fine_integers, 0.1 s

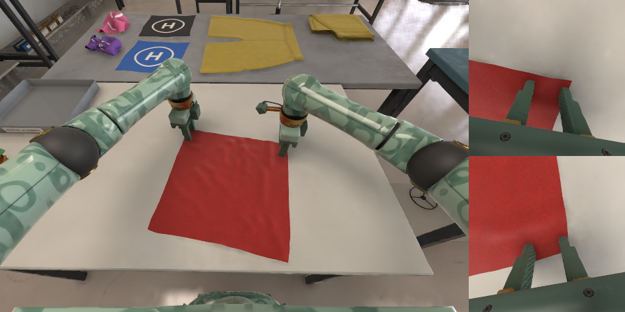R 553 -152 16, 0 0 -100, 98 -18 0, 33. L 617 147 16, 0 -1 -100, 99 -17 0, 34. Base. Head 0 54. Camera 159 0 516, 59 0 -81, 0 -100 0
55325,-15183,1579,-24080,-20167,-66,3300,61706,14692,1634,24012,20220,-83,3370,0,0,0,-16,9430

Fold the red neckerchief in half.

55389,-15181,1124,-24082,-20176,-69,3300,61744,14669,1358,24015,20221,-78,3370,0,-8,-1,-16,9428
